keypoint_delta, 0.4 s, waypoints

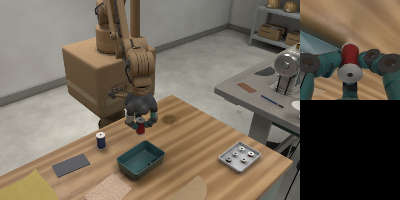R -21 597 816, 0 100 1, 69 -1 72, 26, tips 0 -24 118, 20 12 118, -20 11 118. Camera 706, 1 53 85, 100 -2 0

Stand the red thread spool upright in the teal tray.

R501504402510500509489500487t500505498i492495495m507496496
